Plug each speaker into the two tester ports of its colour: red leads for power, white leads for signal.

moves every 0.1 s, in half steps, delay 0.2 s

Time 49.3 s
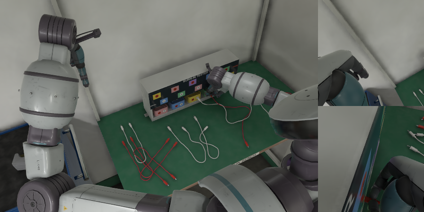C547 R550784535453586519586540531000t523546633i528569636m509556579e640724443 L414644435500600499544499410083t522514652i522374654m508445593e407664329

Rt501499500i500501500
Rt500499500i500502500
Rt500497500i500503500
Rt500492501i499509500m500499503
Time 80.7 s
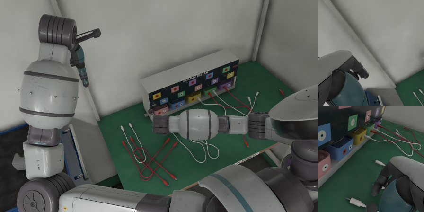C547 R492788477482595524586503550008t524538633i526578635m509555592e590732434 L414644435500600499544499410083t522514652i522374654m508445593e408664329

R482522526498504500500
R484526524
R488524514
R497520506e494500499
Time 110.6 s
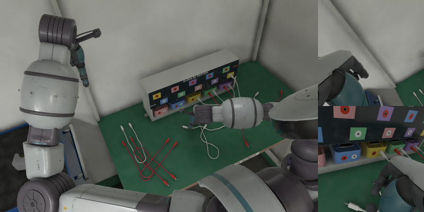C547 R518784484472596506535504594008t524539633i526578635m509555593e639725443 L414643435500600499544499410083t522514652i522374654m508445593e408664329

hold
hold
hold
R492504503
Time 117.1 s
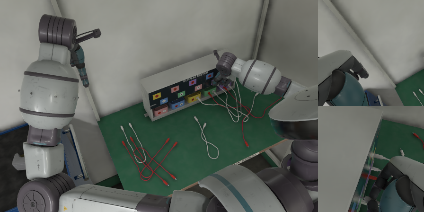C547 R559764536452586516585541534000t524545633i527569635m509556579e651715446 L414644435500600499544499410083t522514652i522374654m508445593e408664329

hold
R495498503i500484489
R495496503
hold
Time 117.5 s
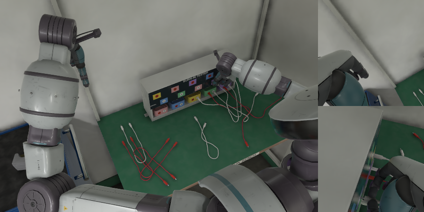C547 R559765537452586516585541534000t524546633i530569635m509556579e651715446 L415644435500600499544499410083t522514652i522374654m508445593e408664329

R497500506
R497500510
R494500511
R494500511
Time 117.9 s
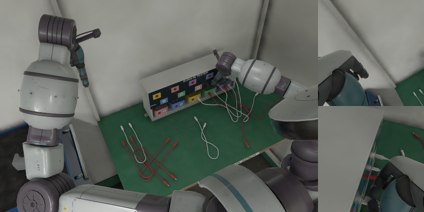C547 R558764537452586516585541534000t524546633i528569635m509556579e650715446 L414644435500600499544499410083t522514652i522374654m508445593e408664329

R494498513
R494498517
R492500517
R492500517
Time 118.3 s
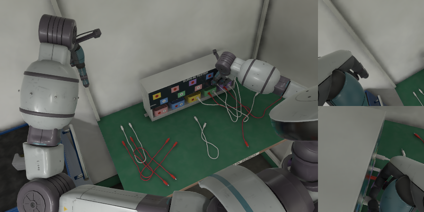C547 R558764538452586516585541534000t523546632i528569635m509556579e649715447 L415643435500600499544499410083t522514652i522374654m508445593e408664329

hold
Rt504515492i503485491
hold
hold
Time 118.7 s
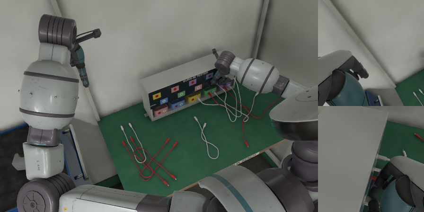C547 R558764539452586516585541534000t523546632i528569635m509556579e648715447 L415643435500600499544499410083t522514652i522374654m508445593e408664329

Rt503511494i502488493 L503514506500498500500t500498501i500502501
R495502509t501504498i501496498 L511526510500496498500t500495501i500506500
R497502508t500499500i500501500 L520546513501494496500t500492501i500509500
R497502504 L532562517501494496500t500490501i500509500
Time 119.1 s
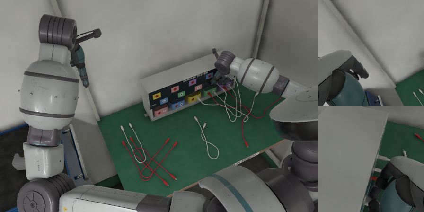C547 R558764539452586517585541534000t522546632i527569635m509556579e648715447 L415644435500600500544500410083t522514652i522375654m508445593e408664329

R498502500t501499500i500501500 L546580521501490494500t500489501i500509500
R501500496t501499500i500501500 L559590522501486492500i500510500
R503496496t501496500i500503500 L569596524501484490500t500495498i500511497
R506490497t501492502i499508500m500499504 L573598524502482488500t500493499i500510491
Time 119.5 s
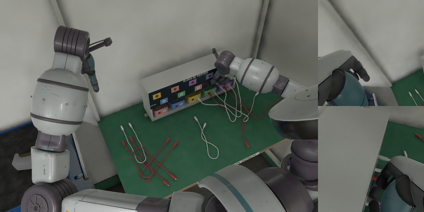C547 R557764540452586517585541534000t522545632i527571635m509556579e648715447 L422656438503600500549499413065t522501655i522387655m508445593e408671328

R511480491t501494501m500498508 L573600524504482488500t499491500i501510487e515552508
R516470484t501498501i499504500m500498509 L571602526503482490500t500491498i502509484e517552508
R530462476500498500500m500499508 L565604523503484490500t501490492i503509490e519556507
R543456468500496498500m500500506 L562610521503484492500t503489484i502509495e522560505
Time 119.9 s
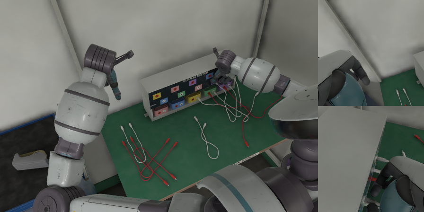C547 R559762538452586516585541534008t523538633i526578635m509555583e650714447 L437677443511599503559496420048t521493653i522402646m508445593e411682330

R560456458501494496500 L554614518503486492500t502490483i501509499e520562499
R574458448501490494500i500499500 L548616515503488494500t501491488i501510500e521562495
R589464442499486492500 L544618514503490494500t500491495i501505500e523562491
R600468437501484492500 L542620514503490494500t500491499i501505500e527562492
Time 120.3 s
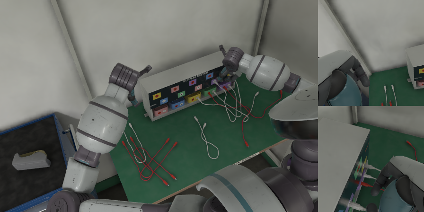C547 R567753532453587516584539536007t523539634i526578635m509554592e661711445 L450700448516598507568494427028t524478638i525415635m508445593e415694330

R606474438501482492500 L540618514503490494500e528560490
R607482440501480490500m500500501 L543624512503490496500t500494500e531562492
R604480462502478488500 L540620514505488497500t500498500e533562493
R603480484504476486500 L540620514505488497500t500498499e537560493
